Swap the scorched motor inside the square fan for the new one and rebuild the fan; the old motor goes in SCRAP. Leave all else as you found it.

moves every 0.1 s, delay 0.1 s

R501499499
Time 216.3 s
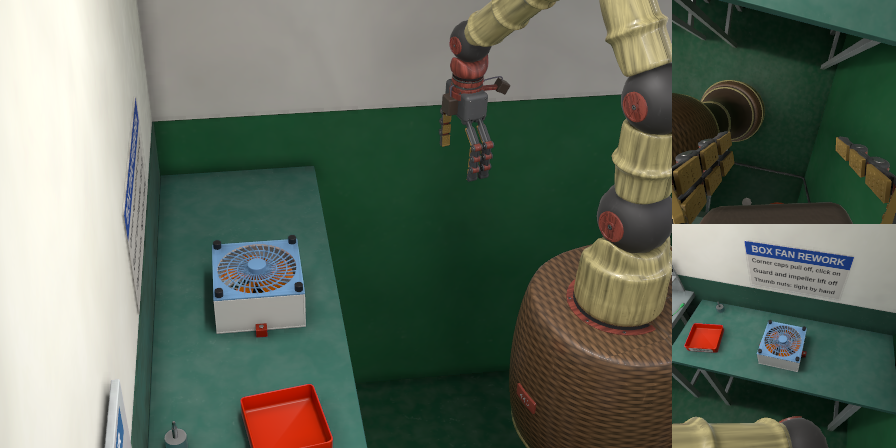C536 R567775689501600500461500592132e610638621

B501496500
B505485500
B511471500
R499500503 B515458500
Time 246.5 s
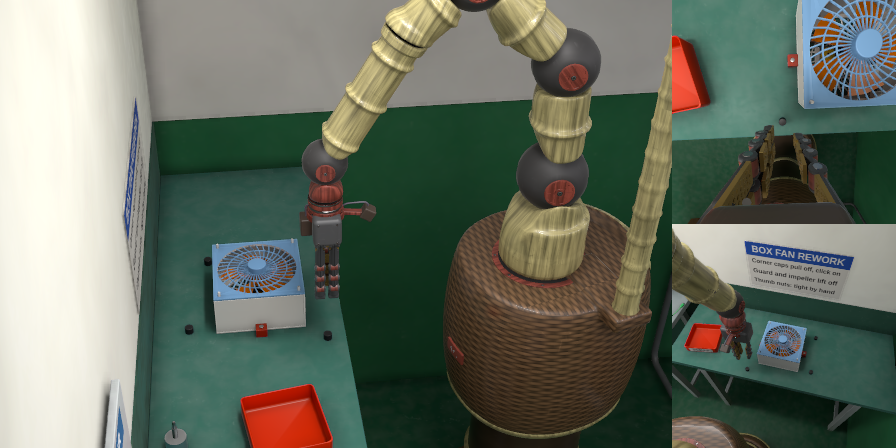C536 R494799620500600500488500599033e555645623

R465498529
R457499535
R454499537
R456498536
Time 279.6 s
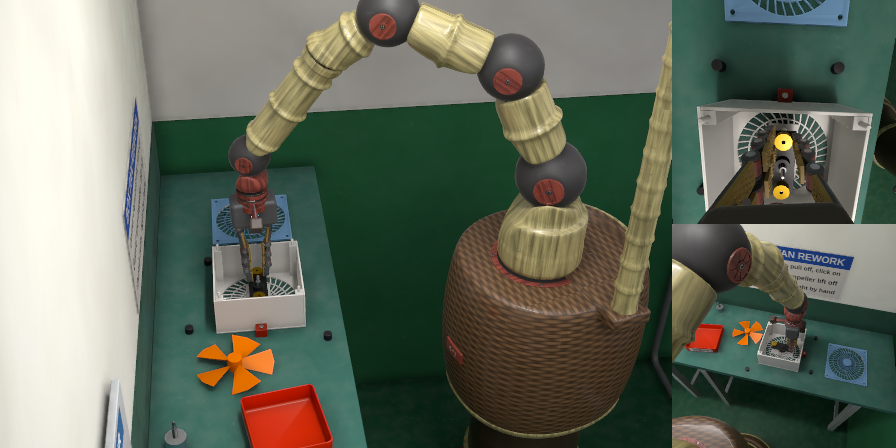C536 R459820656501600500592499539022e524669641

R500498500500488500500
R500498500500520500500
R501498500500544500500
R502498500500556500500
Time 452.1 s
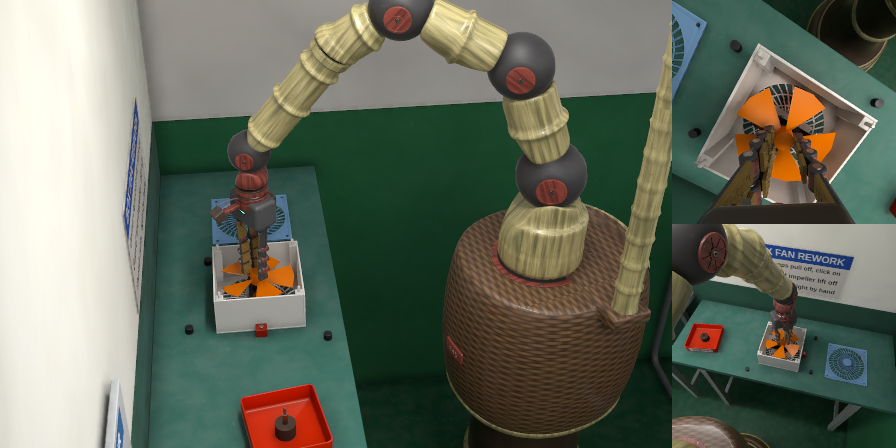C536 R460812646501600500566499425026e529664635

hold
hold
hold
hold
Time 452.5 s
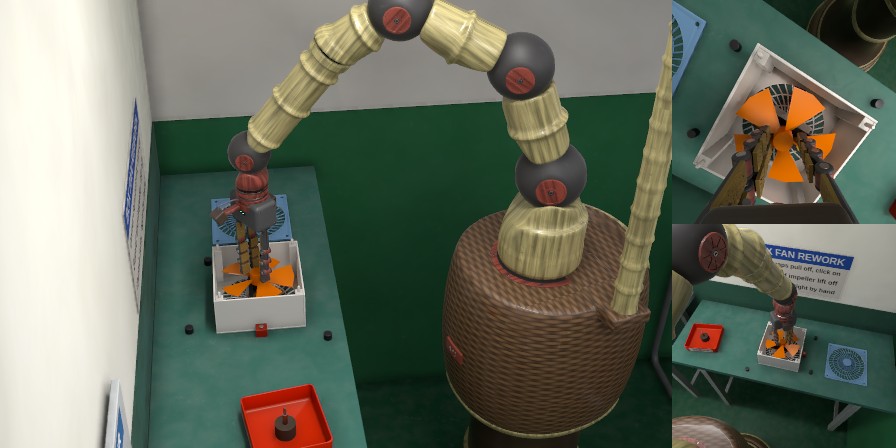C536 R460812646501600500566499425038e529664635

hold
R502495500
R502492500500501500512
R501486500
R501482500500499501500
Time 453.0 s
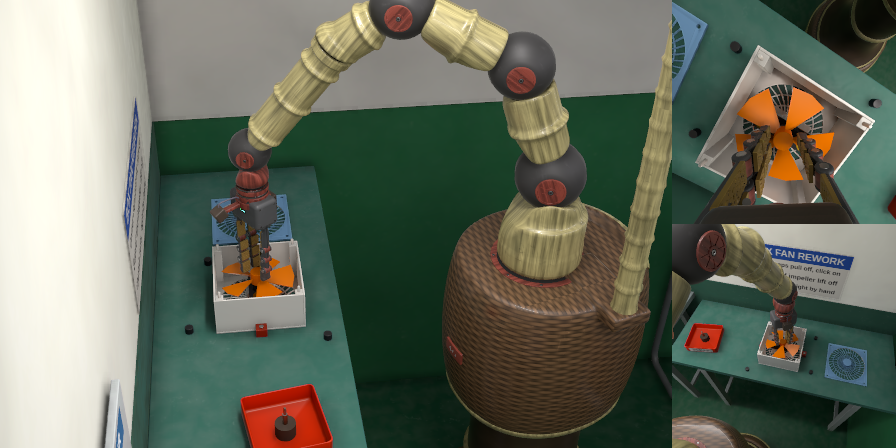C536 R461810646501600500565499424038e530662635

R500484504500494501500
R500490510500489500500
R498495521500478500500
R496498531500467500500
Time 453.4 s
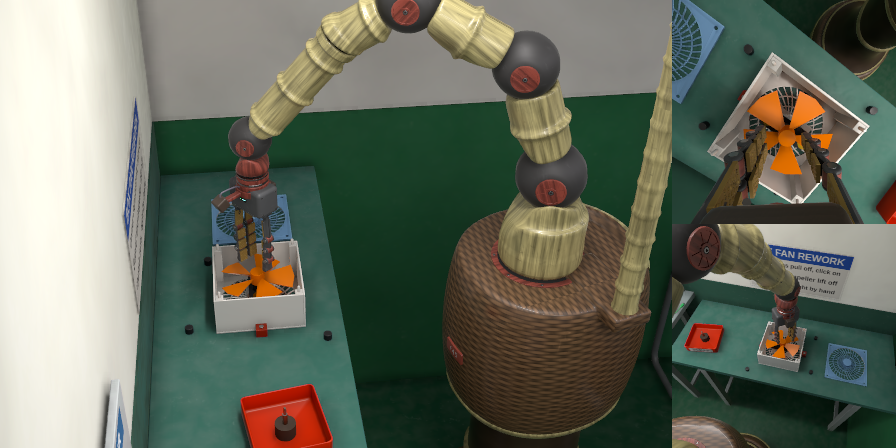C536 R460805651501600500577499436050e532661637

R495498543500456500500
R495498551500449500500
R494498556501446501500
R494499557501445501500
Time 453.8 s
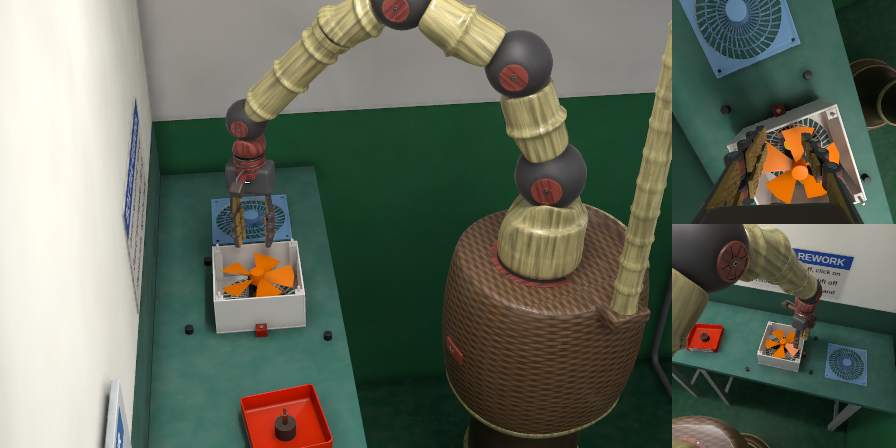C536 R457806671501600499600499499050e530664647

R494500556501445500500
R493503556501445500500
R493510557501444501500
R494518558500443501500
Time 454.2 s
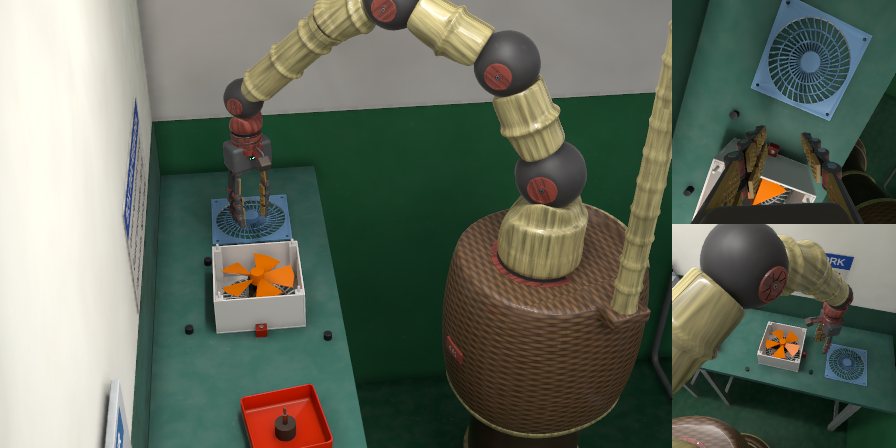C536 R454808694501600499572500569050e527671659

R494524556501445501500
R494529552501448501500
R496528541501456501500
R497523530501466501500
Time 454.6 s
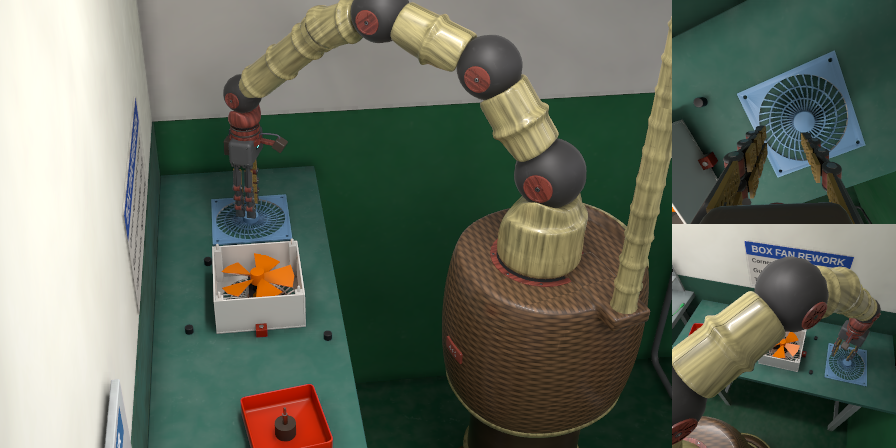C536 R451820715501600498508502600050e521685672

R499513517502479501500
R500506508502489501500
R500500502501496501500
hold
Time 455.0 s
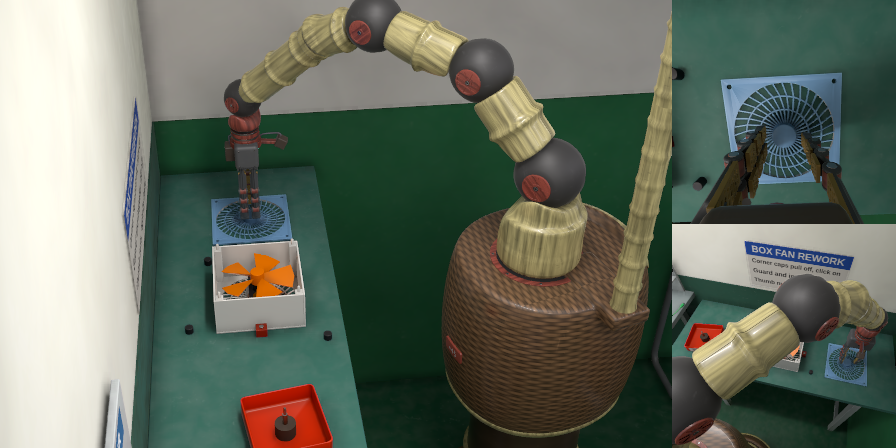C536 R451824720501600500487500599050e520689675

R501498499500500500500
hold
hold
R501500499
R502501500
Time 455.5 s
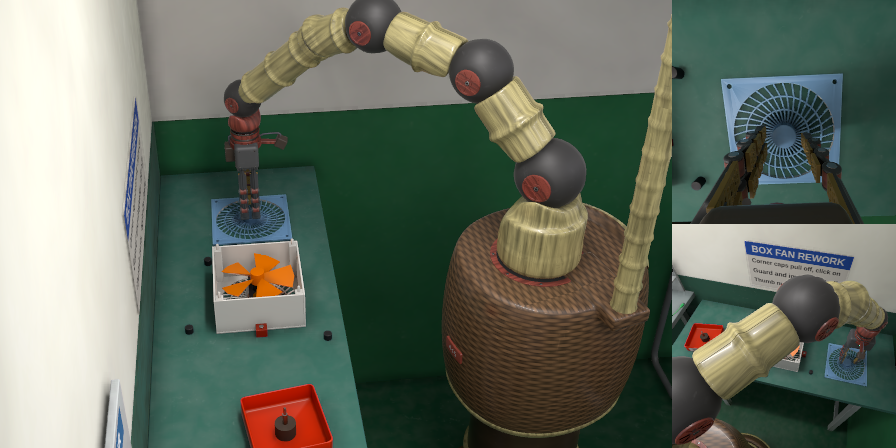C536 R451824720501600500487500599050e520689675

R502505500
R501508500500500500481
R501509499
R501506499
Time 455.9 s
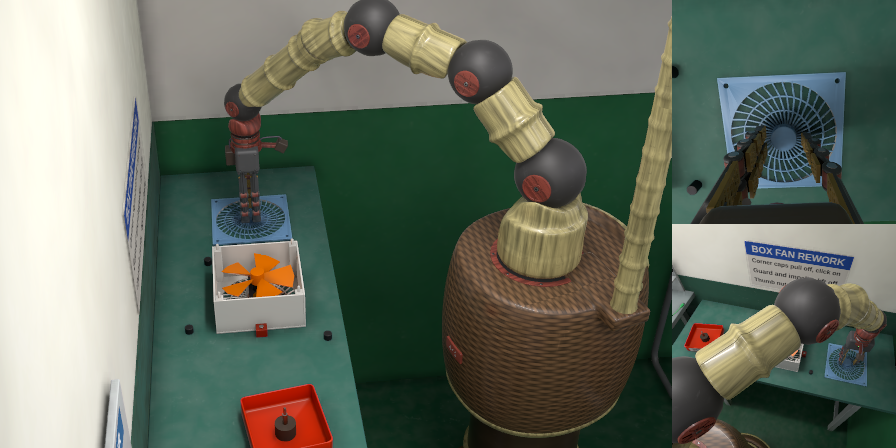C536 R451828720501600499487501599050e519692676

hold
hold
hold
hold
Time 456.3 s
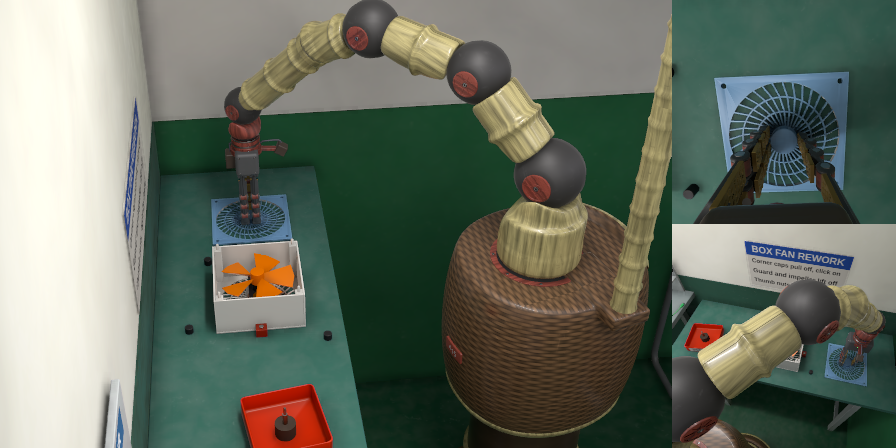C536 R451828720501600500487501599036e519692676

hold
hold
R501498500500500500494
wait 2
R502496499
R502493499
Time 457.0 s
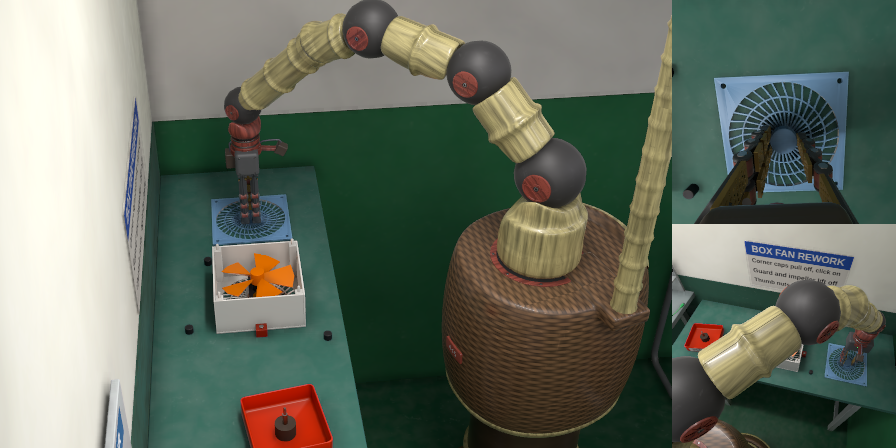C536 R451828720501600499487501599036e519692676

R501484497
R502474493
R503462484
R505454473
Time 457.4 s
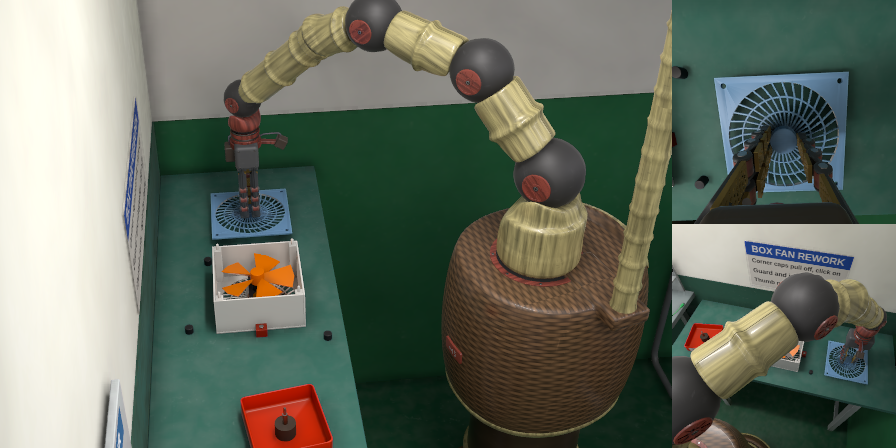C536 R451820718501600500487500599036e522685673

R506451459
R508454447
R509464440
R509475436
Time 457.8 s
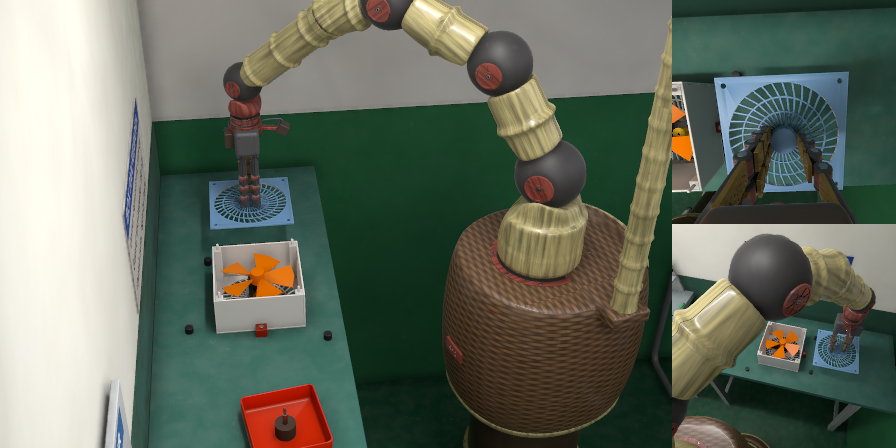C536 R453802698500600501487499599036e529668659

R510487435
R510493435
R510497435
R510498435
